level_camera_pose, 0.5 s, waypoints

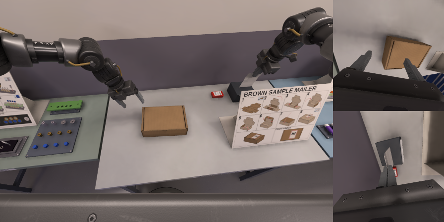R 469 482 585, -3 97 26, 11 26 -96, 0. L -165 530 427, 31 95 1, 95 -31 5, 90. Base. Head 0 54. Camera 687, 0 81 58, 100 0 0
R617621396497597526511526404000 L459633357531595501595469505090 B500500500 E500500

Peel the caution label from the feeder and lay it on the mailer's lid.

R592612386497593535509536407000
